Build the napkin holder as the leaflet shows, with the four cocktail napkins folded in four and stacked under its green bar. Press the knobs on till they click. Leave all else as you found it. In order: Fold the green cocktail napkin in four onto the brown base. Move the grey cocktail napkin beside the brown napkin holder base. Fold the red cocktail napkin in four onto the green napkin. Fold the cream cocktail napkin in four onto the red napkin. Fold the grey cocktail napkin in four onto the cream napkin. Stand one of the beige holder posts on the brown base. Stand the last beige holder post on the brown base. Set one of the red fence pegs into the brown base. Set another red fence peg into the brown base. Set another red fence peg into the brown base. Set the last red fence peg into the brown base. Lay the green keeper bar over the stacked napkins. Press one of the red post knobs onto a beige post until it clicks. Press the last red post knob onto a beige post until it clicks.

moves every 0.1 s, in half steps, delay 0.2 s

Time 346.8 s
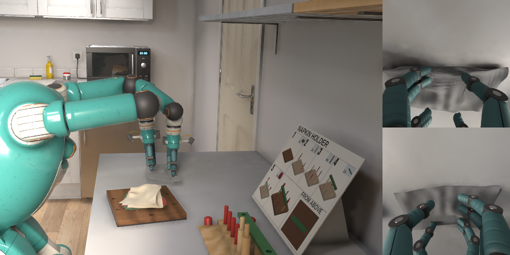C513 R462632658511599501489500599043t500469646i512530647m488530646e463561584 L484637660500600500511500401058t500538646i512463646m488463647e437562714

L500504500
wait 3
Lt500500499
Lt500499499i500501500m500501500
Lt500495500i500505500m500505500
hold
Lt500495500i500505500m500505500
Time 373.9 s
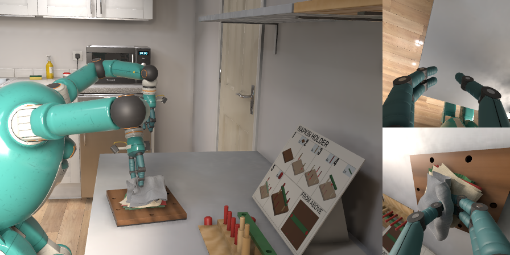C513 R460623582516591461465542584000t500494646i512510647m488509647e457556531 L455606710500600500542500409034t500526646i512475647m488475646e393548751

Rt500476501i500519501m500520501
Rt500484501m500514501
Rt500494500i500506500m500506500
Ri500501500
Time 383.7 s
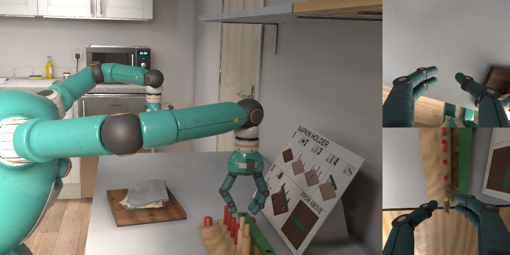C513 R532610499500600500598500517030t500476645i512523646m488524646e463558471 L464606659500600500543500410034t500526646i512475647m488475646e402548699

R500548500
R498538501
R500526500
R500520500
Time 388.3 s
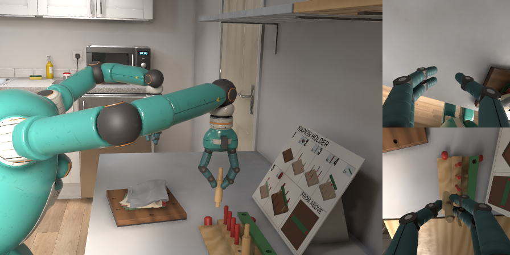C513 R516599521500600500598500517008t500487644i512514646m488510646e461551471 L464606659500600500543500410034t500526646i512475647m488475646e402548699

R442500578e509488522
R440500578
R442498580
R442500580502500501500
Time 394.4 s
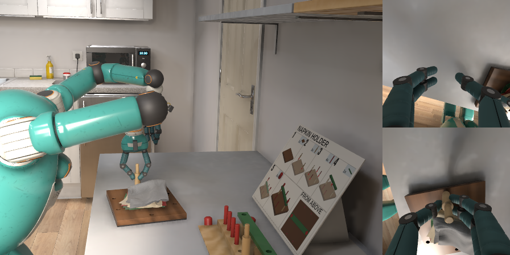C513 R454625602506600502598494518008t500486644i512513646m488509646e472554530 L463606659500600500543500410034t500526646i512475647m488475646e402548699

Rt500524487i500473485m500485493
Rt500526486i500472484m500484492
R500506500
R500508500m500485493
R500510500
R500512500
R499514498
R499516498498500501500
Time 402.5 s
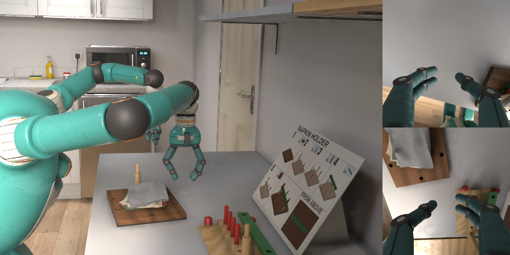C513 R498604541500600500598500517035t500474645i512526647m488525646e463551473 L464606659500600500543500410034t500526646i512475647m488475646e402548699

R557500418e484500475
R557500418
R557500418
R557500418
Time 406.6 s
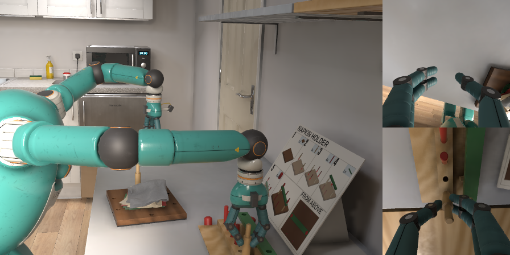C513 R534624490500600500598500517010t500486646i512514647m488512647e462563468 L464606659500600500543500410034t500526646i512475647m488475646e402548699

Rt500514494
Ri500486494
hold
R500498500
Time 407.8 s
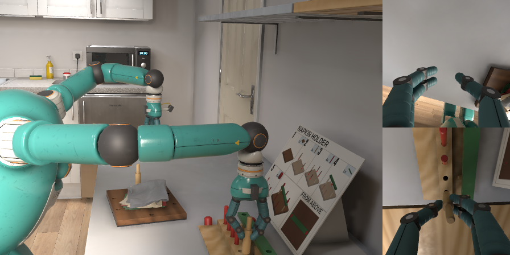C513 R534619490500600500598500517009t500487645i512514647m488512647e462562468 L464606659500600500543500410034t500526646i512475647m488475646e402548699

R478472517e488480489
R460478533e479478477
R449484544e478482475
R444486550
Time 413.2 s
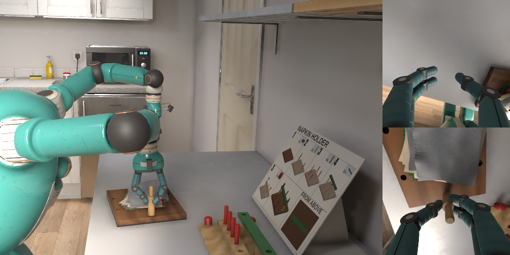C513 R470625551505600502598495518008t500487645i512514647m488511646e465557475 L463606659500600500543500410034t500526646i512475647m488475646e402548699

Rt500514494i500486494m500491496
R499504498t500505498i500495498m500497499
R499500498t500499500i500501500m500501500
Rt500498500i500502500m500502500
Rt500497500i500503500m500503500
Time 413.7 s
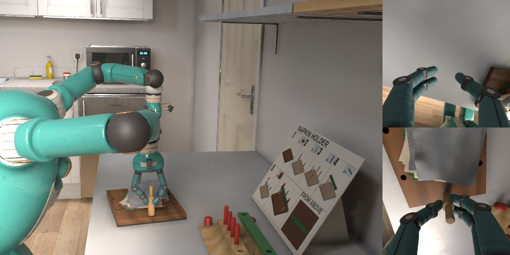C513 R470625551505600502598495518010t500486645i512514647m488512646e465557475 L463606659500600500543500410034t500526646i512475647m488475646e402548699

Rt500496500i500503500m500504500
Rt500488500i500512499m500513500
R500498500t500488500m500513500
R500492500
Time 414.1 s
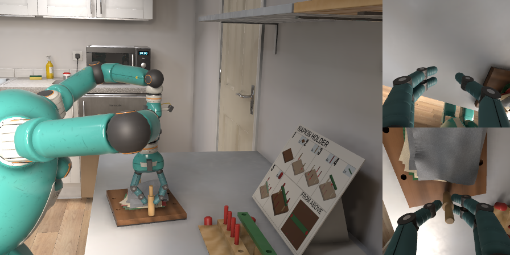C513 R470625551505600502598495518018t500482645i512518647m488516646e465557475 L464606659500600500543500410034t500526646i512475647m488475646e402548699

R500482500i500503500
R500472500
R500460500
R500450500
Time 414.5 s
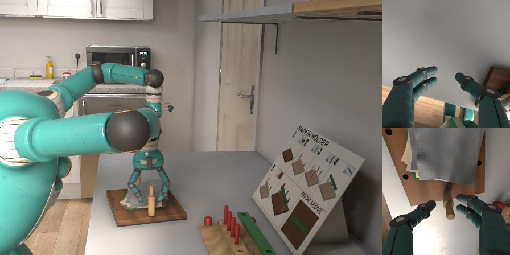C513 R470621551505600502598495518040t500471645i512528646m488528646e465555475 L464606659500600500543500410034t500526646i512475647m488475646e402548699

R502444501497502505500e495472504
R504446499497502509500e495474506
R509452495498500507500e494480500
R516464489e492486494
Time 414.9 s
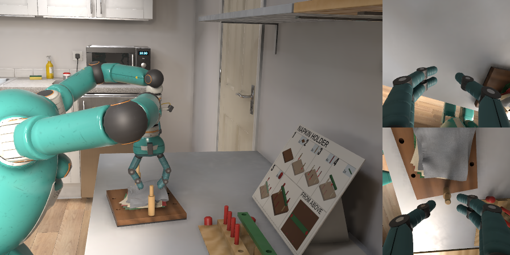C513 R470610551501600501598498517040t500471645i512528646m488528646e464550475 L464606659500600500543500410034t500526646i512475647m488475646e402548699

R512480490
hold
hold
hold
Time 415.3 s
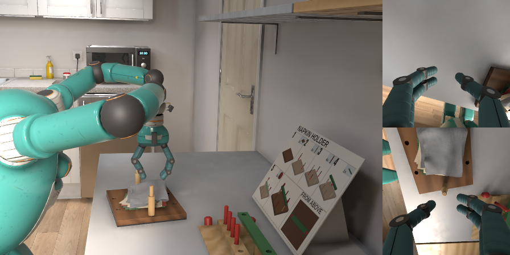C513 R472605549500600500598500518040t500471645i512528646m488528646e462548474 L464606658500600500543500410034t500526646i512475647m488475646e402548699

hold
hold
hold
hold
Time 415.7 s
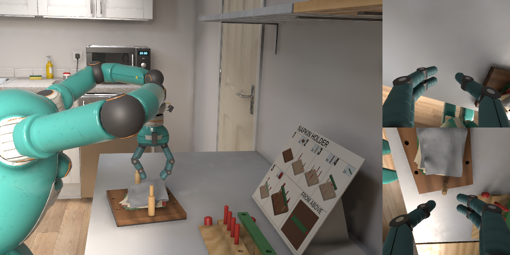C513 R472605549500600500598500518040t500471645i512528646m488528646e462548474 L464606659500600500543500410034t500526646i512475647m488475646e402548699

Rt500496501i500504501m500504501
Rt500483504i500516504m500517504
Rt500468504i500528503m500530504
Rt500464499i500537499m500533500
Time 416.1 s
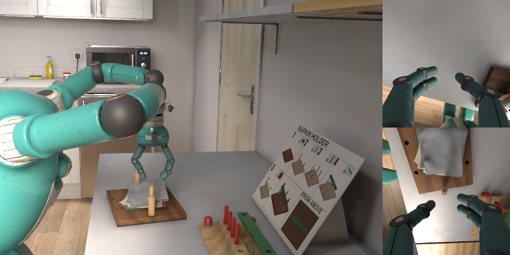C513 R472605549500600500598500518051t500465647i512533648m488534648e462548474 L464606659500600500543500410034t500526646i512475647m488475646e402548699

Rt500470496i500530497m500529497
Ri500519496m500518496
Rt500493498i500508498
Rm500504499
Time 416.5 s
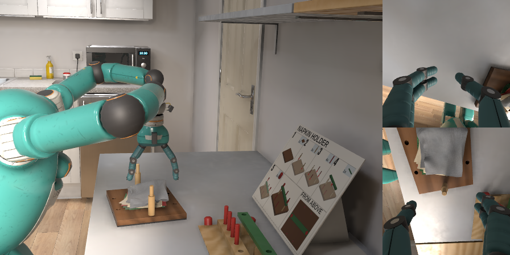C513 R472605549500600500598500518126t500426646i512571648m488570648e462548474 L464606659500600500543500410034t500526646i512475647m488475646e402548699

R502500499t500501500i500499500m500499500
R514500498t500510500i500490500m500490500
R534500494t500511500i500488500m500488500
R543502491t500510499i500490499m500490499
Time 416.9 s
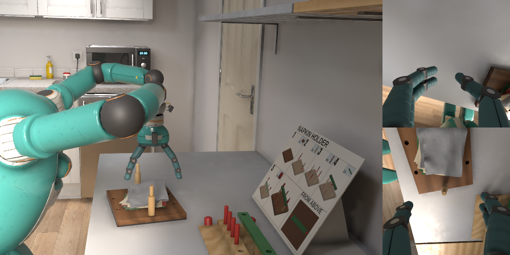C513 R473605549500600500598500518126t500426646i512572647m488572647e462548474 L464606659500600500543500410034t500526646i512475647m488475646e402548699

R545502491t500507499i500490499m500490499
R545502491t500506500i500489500m500489500
R546502493t500506500i500488500m500488500
R546502493t500507500i500488500m500488500
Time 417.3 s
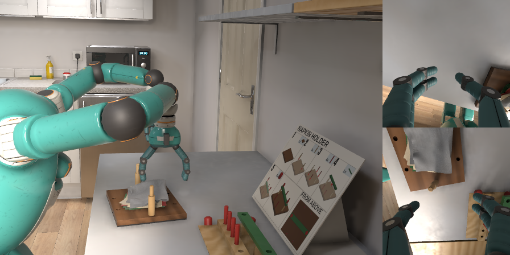C513 R483605547500600500598500518097t500440646i512555647m488555647e463550474 L464606659500600500543500410034t500526646i512475647m488475646e402548699

R546500493t500507500i500488500m500488500
R545500491t500508500i500488500m500488500
R545502491t500508500i500488500m500488500
R545502491t500509500i500488500m500488500
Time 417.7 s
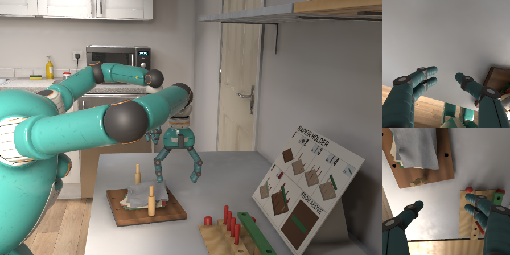C513 R493605545500600501598500518075t500449646i512541647m488540647e464551476 L464606659500600500543500410034t500526646i512475647m488475646e402548699

R546502493t500509500i500488500m500488500e506498513
R546500493t500509500i500489500m500490500
R546500493t500511500i500495500m500495500
R545502491498500501500t500512500i500496500m500497500
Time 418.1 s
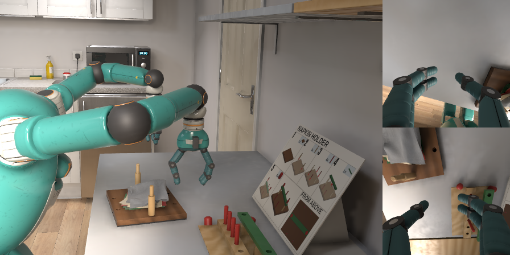C513 R502606544500600501598500518053t500458646i512528647m488528647e465552477 L464606659500600500543500410034t500526646i512475647m488475646e402548699

R545502491t500513500m500498500
R545500491t500503499i500496499m500496499
R543500491t500501500i500499500m500499500
R542502494t500505499i500498500m500498500
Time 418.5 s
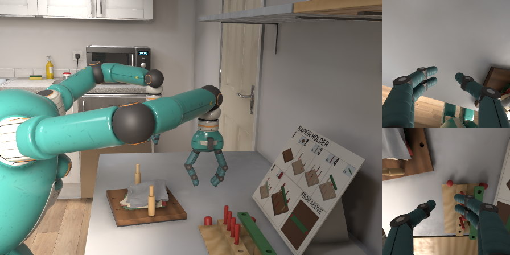C513 R513606541499600500598501518033t500473646i512523646m488523646e468553482 L464606659500600500543500410034t500526646i512475647m488475646e402548699

R540506494t500513497i500493498m500493498
R532508495t500501500i500501500m500501500
R524512495t500498501
R516514497
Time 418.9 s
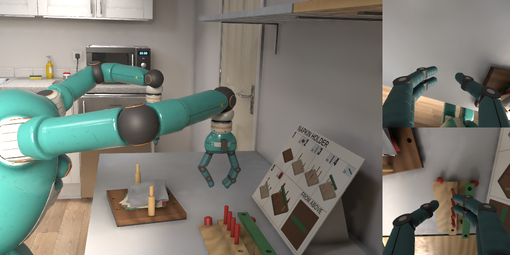C513 R521607540499600500598501518022t500480644i512519645m488519645e470555486 L464606659500600500543500410034t500526646i512475647m488475646e402548699

R512516499
R508516500
R508518498
R508518498
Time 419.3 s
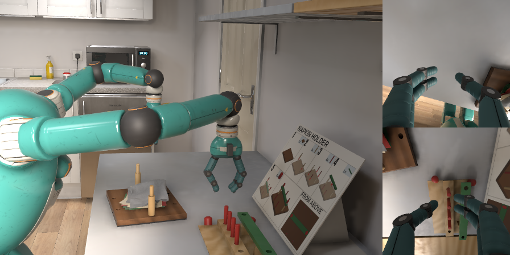C513 R524610540500600500598500518030t500476646i512522646m488523646e471557487 L464606659500600500543500410034t500526646i512475647m488475646e402548699

R508518498
R506512500
hold
hold
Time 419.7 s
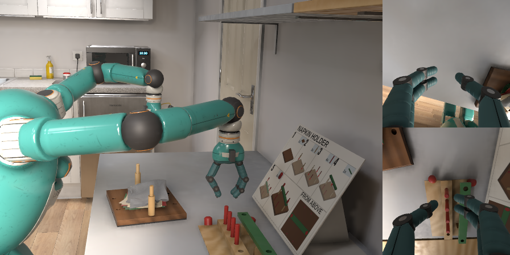C513 R526614539500600500598500518030t500476646i512522646m488523646e471559488 L464606659500600500543500410034t500526646i512475647m488475646e402548699

R496520499t500502500i500499500m500499500e498502492
R493542498t500503499e500510492
R495542497t500509497i500494498m500494498
R498530499t500503499i500498500m500498500
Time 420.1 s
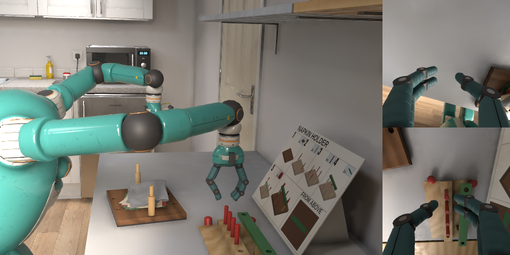C513 R525618539500600500598500518028t500477645i512522646m488522646e471560487 L463606659500600500543500410034t500526646i512475647m488475646e402548699

R498526501t500508498i500494499m500494499
R500524500t500500501i500500501m500500501
R500514500t500496502i500502501m500501501
Ri500503501
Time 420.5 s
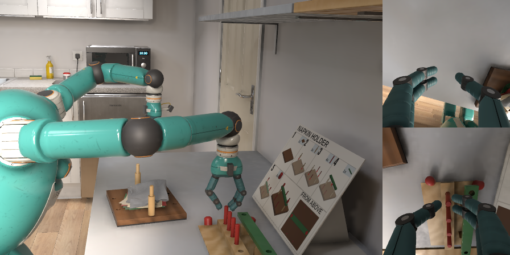C513 R525624539500600500598500518016t500484644i512517646m488518646e471562486 L464606659500600500543500410034t500526646i512475647m488475646e402548699

R500500500
Rt500499500
Rt500505500i500496500m500496500
Ri500495500m500495500
Rt500505500i500495500m500495500
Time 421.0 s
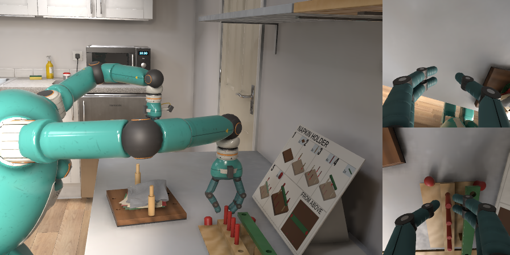C513 R525625539500600500598500518024t500479646i512520647m488519647e471563486 L464606659500600500543500410034t500526646i512475647m488475646e402548699

Rt500505500i500495500m500495500
Rt500505500i500495500m500495500
Rt500505500i500495500m500495500
Rt500505500i500495500m500495500
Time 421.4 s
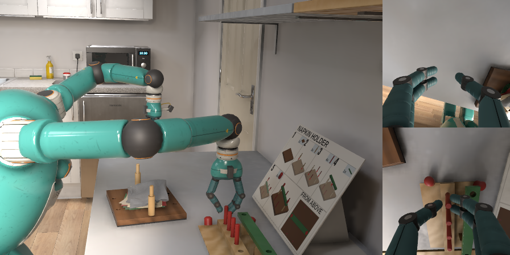C513 R525625539500600500598500518010t500486646i512514647m488513647e471563486 L464606659500600500543500410034t500526646i512475647m488475646e402548699

Rt500505500i500495500m500495500
Rt500501500i500499500m500497500
Rt500503498i500498498m500498498
Rt500507496i500495497m500496497
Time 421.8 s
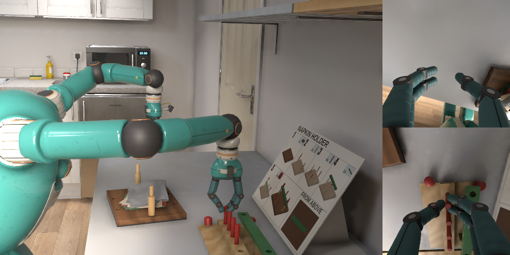C513 R525625539500600500598500518002t500490646i512510647m488509647e471563486 L464606659500600500543500410034t500526646i512475647m488475646e402548699

Rt500509496i500493497m500494497
hold
hold
R500496500
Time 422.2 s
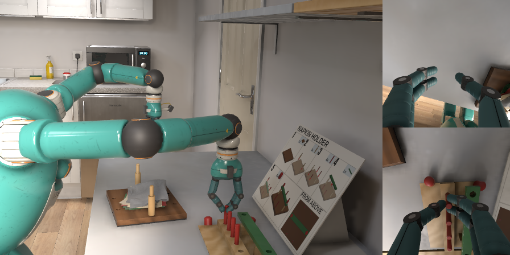C513 R525625539500600500598500518000t500492645i512509646m488507646e471563486 L464606659500600500543500410034t500526646i512475647m488475646e402548699

R500492500
R500490500
R500492500
hold
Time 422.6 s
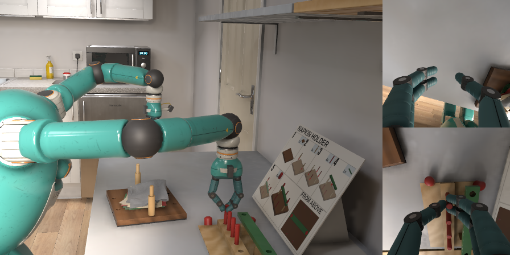C513 R525624539500600500598500518000t500493645i512508646m488507646e471562486 L464606659500600500543500410034t500526646i512475647m488475646e402548699

hold
hold
R500494500
R500486500
R500482500
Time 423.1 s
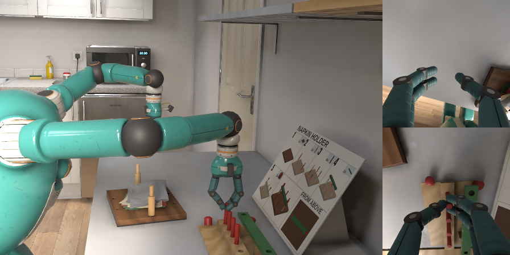C513 R525623539500600500598500518000t500493645i512508646m488507646e471562486 L464606659500600500543500410034t500526646i512475647m488475646e402548699

R500480500
R500478500
R499476502
R488478510
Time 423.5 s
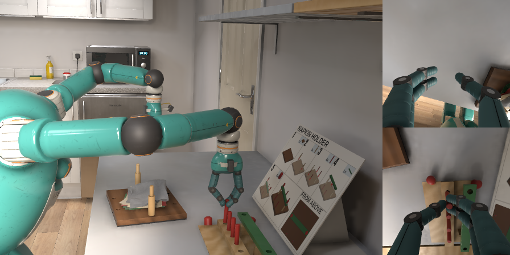C513 R525619539500600500598500518000t500493645i512508646m488507646e471560486 L464606659500600500543500410034t500526646i512475647m488475646e402548699

R477480521
R469484528
R465486531
R462490534e500488506
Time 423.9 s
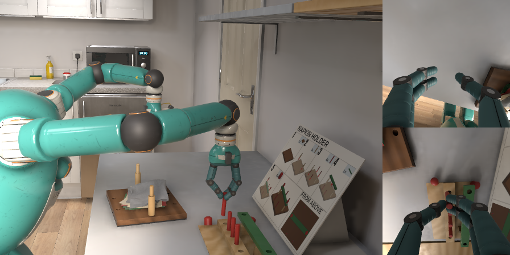C513 R522615541500600500598500518000t500493645i512508646m488507646e471559487 L464606659500600500543500410034t500526646i512475647m488475646e402548699

R458494540e500488508
R452498543e501490510
R450500544
R450504544
